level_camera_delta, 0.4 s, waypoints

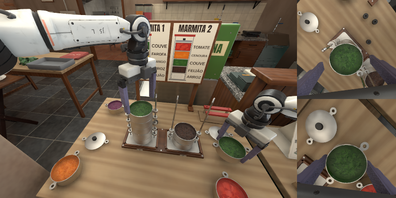R 359 470 266, 0 100 0, 42 0 -91, 102. L -33 294 367, 0 100 0, 68 0 73, 128. Base. Head 0 37. Camera 548, 0 61 80, 100 0 0

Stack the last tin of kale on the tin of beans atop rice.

R494399502500499500490 L465481498502472504501 B500500500
